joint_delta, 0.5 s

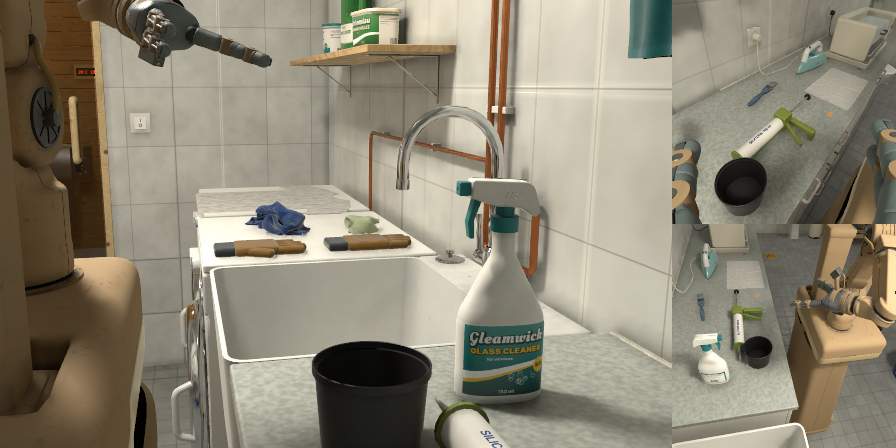R joints 16 9 114 -107 143 163, 130 -191 412, -78 -54 -31, -60 79 13, 106, tips 0 -63 122, 10 62 123, -10 62 123. Torso joints 589. Camera -607 -157 376, 96 -21 -19, -21 -98 0

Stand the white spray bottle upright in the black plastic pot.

R553479496565361528491t500510500i500490500m500490500
